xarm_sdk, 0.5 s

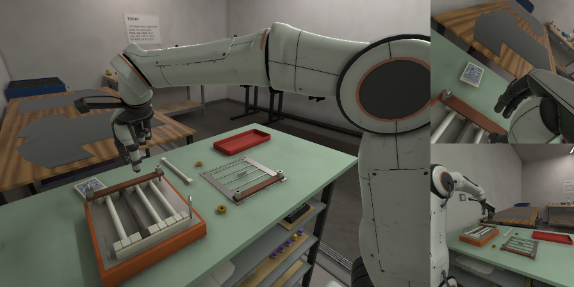R 652 220 156, -3 -2 -100, 100 -2 -3, 39, tips 22 36 177, 34 96 178, 9 97 178, -14 57 93, -30 56 85. Base. Camera 57 355 468, 73 -53 -42, -60 -80 -2
arm.set_servo_cartesian([651.6, 220.3, 156.5, -178.4, 0.9, 88.8])
arm.set_gripper_position(243)
arm.move_thumb(21.7, 36.2, 176.9)
arm.move_index(33.8, 96.3, 178.1)
arm.move_middle(9.3, 96.6, 177.8)
arm.move_ring(-13.8, 57.3, 93.5)
arm.move_little(-29.9, 55.6, 84.7)
base.move(0.0, 0.0, 0.0)

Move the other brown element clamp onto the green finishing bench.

arm.set_servo_cartesian([665.6, 245.8, 124.4, -178.6, 0.2, 89.0])
arm.set_gripper_position(245)
arm.move_thumb(21.6, 36.4, 176.9)
arm.move_index(33.6, 96.8, 178.0)
arm.move_ring(-13.8, 57.3, 93.4)
arm.move_little(-29.8, 55.0, 84.2)
base.move(-0.1, 0.1, 0.0)
